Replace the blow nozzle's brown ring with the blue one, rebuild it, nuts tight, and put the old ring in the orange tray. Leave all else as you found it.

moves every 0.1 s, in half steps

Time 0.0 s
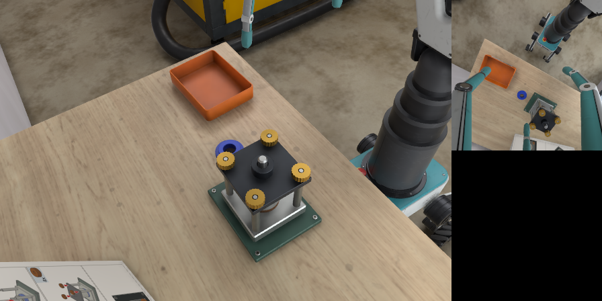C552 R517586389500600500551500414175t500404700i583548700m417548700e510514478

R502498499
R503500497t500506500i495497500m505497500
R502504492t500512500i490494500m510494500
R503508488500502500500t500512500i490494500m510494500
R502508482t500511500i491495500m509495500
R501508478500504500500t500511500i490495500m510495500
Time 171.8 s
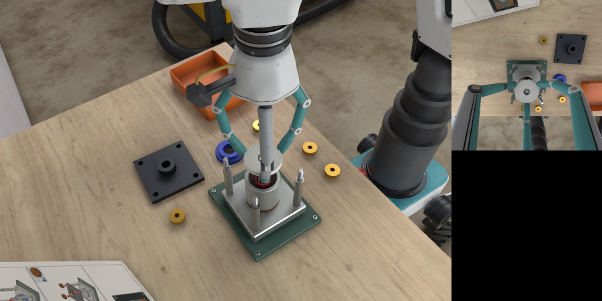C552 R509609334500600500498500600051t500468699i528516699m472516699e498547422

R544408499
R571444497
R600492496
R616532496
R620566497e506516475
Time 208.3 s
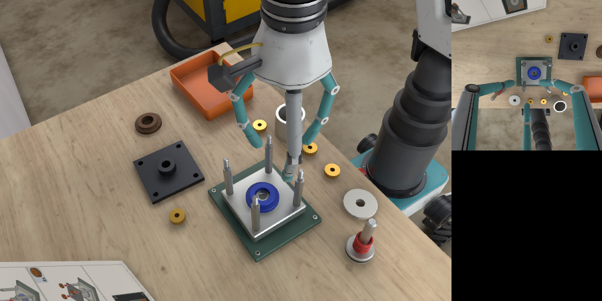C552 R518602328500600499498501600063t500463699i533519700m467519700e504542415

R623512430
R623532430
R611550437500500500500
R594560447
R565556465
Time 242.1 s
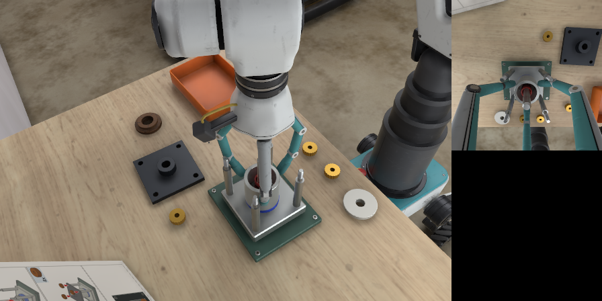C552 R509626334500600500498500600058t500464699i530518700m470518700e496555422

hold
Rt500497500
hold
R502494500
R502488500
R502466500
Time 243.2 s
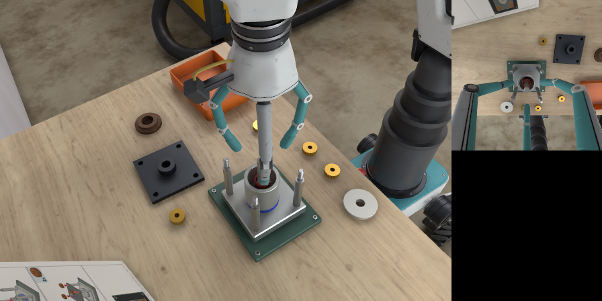C552 R509608334500600500498500600066t500461699i534520699m466520699e498547421

R565440498
R594476497
R614512498e515490481
R622542498
R620564497
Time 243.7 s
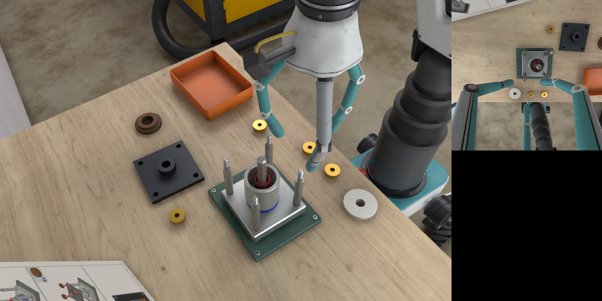C552 R526604333500600500498500600066t500461699i534520699m466520699e502542418

R612582497
R601596499
R589608500
R572612500
R552612499
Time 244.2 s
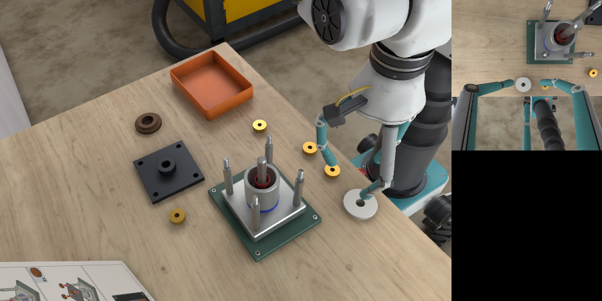C552 R546623333499600500498500600066t500461699i534520699m466520699e504549410

R535596501
R521570499
R510542500
hold
hold
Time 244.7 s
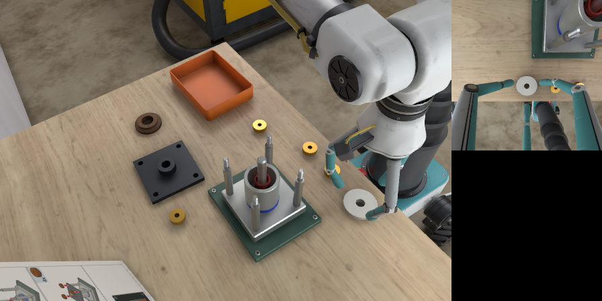C552 R550637333500600500498500600066t500461699i534520699m466520699e504556408

hold
hold
R502520499
R502538499
R502544499
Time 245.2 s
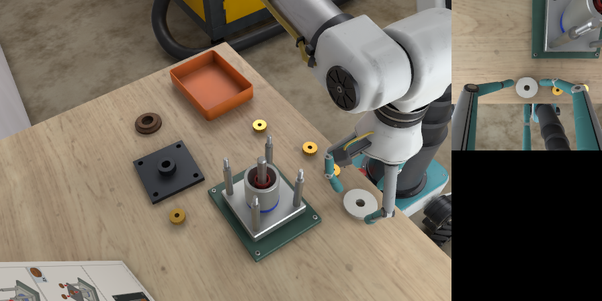C552 R550641332500600500498500600066t500461699i534520699m466520699e503558407

R502536499
R502522500
hold
hold
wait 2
Rt500505500i495497500m505497500
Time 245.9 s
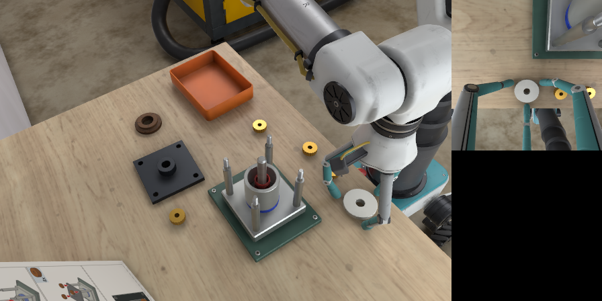C552 R550645332500600500498500600066t500461699i534520699m466520699e503560407

Rt500510500i490494500m510494500
Rt500503500i495497499m504497499
Rt500507499i490494498m510494498
Rt500511497i486492496m514492496
hold
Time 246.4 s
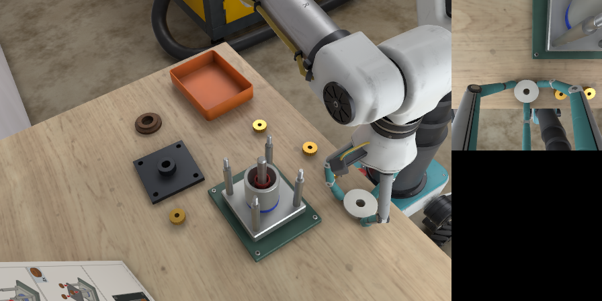C552 R550645332500600500498500600052t500467699i528516699m472516699e503561407

R504488499t500510498m513493497
R502468499i487492497
R498438500
R488406499
R475384500
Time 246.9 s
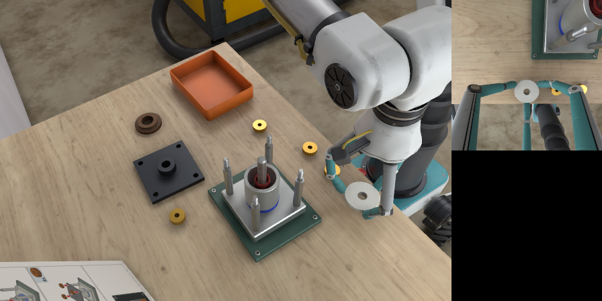C552 R549637332500600500498500600051t500468698i528516699m472516699e503557408

R461374500
R448374501
R435378502e498448534
R421388503
R409396502
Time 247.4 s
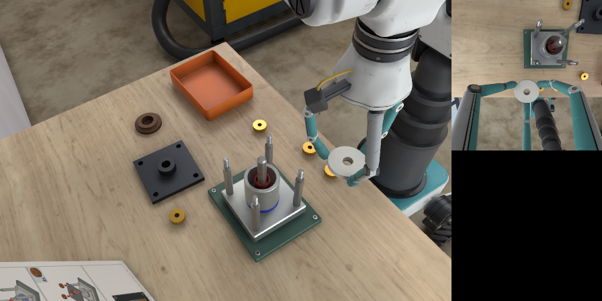C552 R538613333500600500498500600051t500468698i528516699m472516699e503546414

R398410503
R388426503
R390454503
R400488504
R423522503
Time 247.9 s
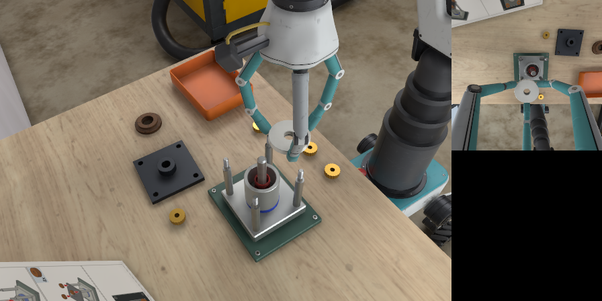C552 R516600334500600500498500600051t500468698i528516699m472516699e501542420

R450544502
R473546499
hold
R500514500500498502500
hold
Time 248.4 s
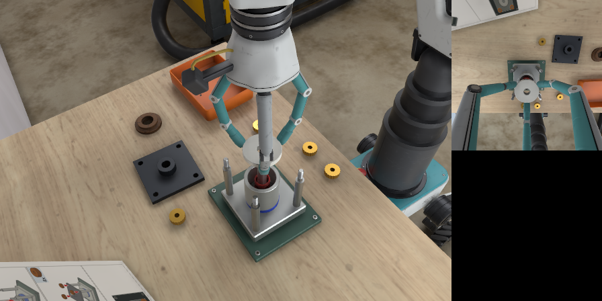C552 R509607334500600500498500600051t500468698i528516699m472516699e499546421

hold
hold
R503502497
R503506497
R503510497
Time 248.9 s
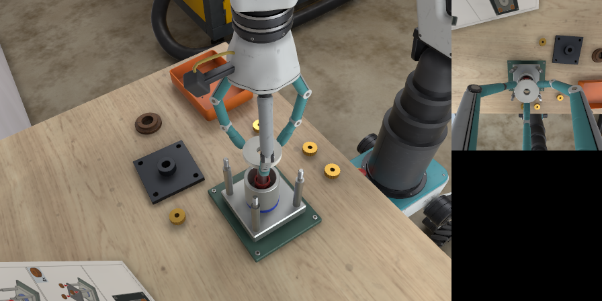C552 R509608334500600500497500600051t500468698i528516699m472516699e499547421

R502514499
R502520499
R502526499
R502534499
R502538500
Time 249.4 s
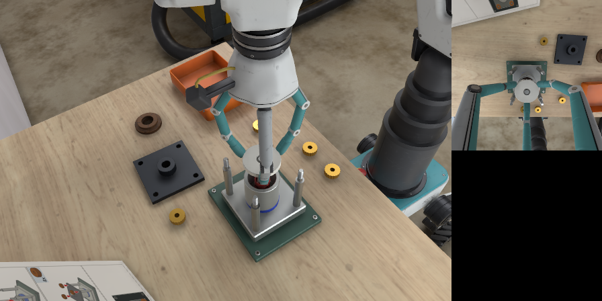C552 R509613333500600500497500600051t500468698i528516699m472516699e498549421

R504540501
R504538501
R502532499
R502526500
R502518500
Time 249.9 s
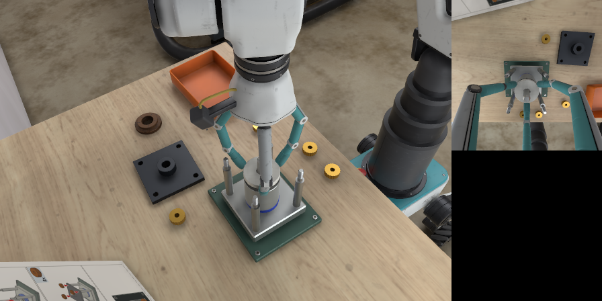C552 R509621334500600500497500600051t500468698i528516699m472516699e496553422

R504514501
R504510499
R502506499
R502502499
hold
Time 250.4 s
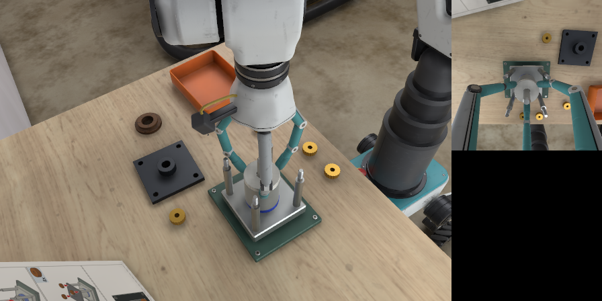C552 R509622334500600500497500600053t500468699i528516699m472517699e496554422

hold
Rt500505500i494496499m506496499
Rt500501500i500500501m500500501
Rt500499500i501501500m499501500
Rt500498500i501501500m499501500
Rt500498499i502501499m498501499
Rt500497500i502501500m498501500
Rt500496500i504502500m496502500
Rt500496501i504502500m496502500
hold
Rt500498500i502501500m498501500
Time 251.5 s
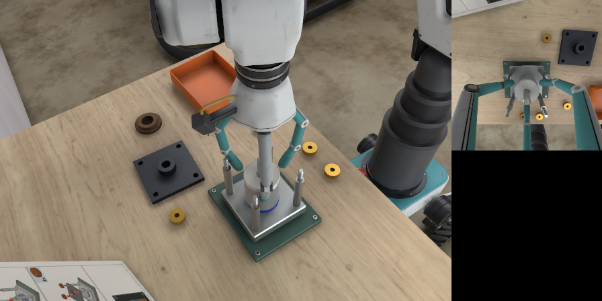C552 R509623334500600500497500600066t500461699i534520699m466520699e496554422

R502494500t500499500
R502488500
R502468499
R504438499
R504412499e515456498
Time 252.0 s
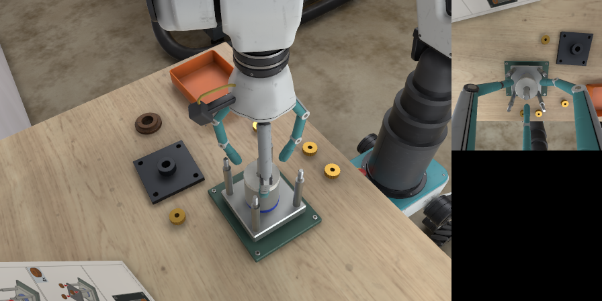C552 R509617334500600500497500600067t500460699i534520699m466520699e497552422

R502394500e521448499
R488404507
R469428517
R443464529
R417500541
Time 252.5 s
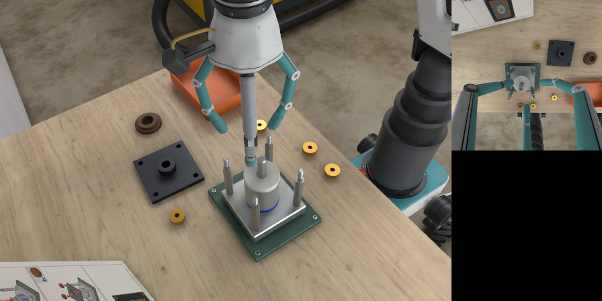C552 R503602337500600500497500600067t500460699i534520699m466520699e498544424

R400530547
R394550552
R395564550
R399572549
R406582546
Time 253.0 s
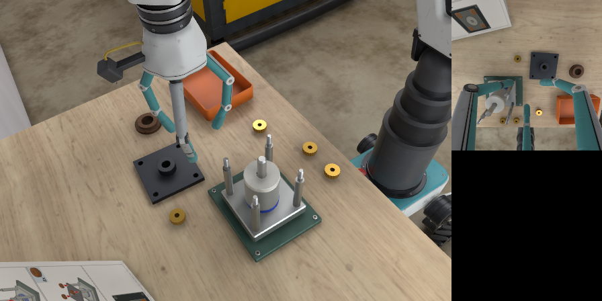C552 R481613347500600500497500600067t500460699i534520699m466520699e492551434

R410588545
R422592540
R436592533
R455580522
R474560512
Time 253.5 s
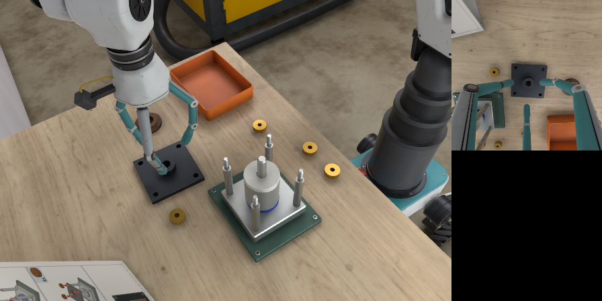C552 R467632354500600500497500600067t500460699i534520699m466520699e488561441

R490536506
R498518501
hold
R502500499500502500500
hold
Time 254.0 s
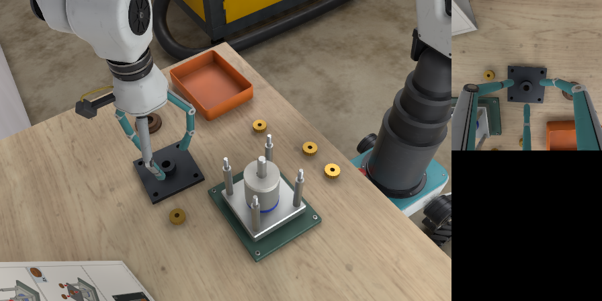C552 R465635354500600500498500600067t500460699i534520699m466520699e487563441

hold
R504520501500506500500t500502500i498499500m502499500
R504540501500512500500t500508500i493496500m507496500
R504546501500512500500t500502500i498498500m502498500
R502536499t500506499i492495499m508495499
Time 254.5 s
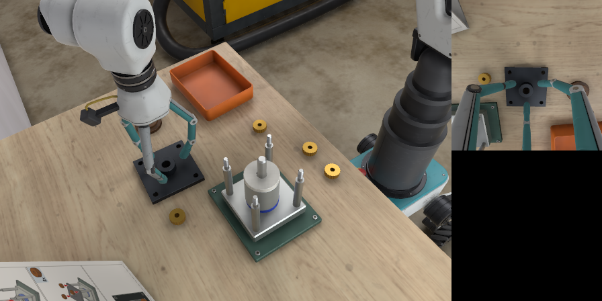C552 R466641354500600500503500600057t500465699i530517699m470518699e487566441

R502520499t500503500i498499500m502499500
Ri496498501m504498501
Rt500500501i499500500m501500500
Rt500505499i493496499m507496499
Rt500510498i487493497m513493497
